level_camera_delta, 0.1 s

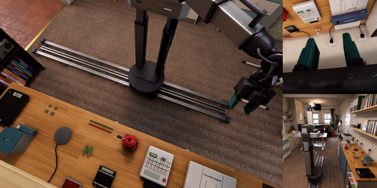R 377 499 159, -15 88 -45, 93 -3 -37, 46. Base. Camera 1094, 2 92 38, 100 -2 0

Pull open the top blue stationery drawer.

R484489443488499507500
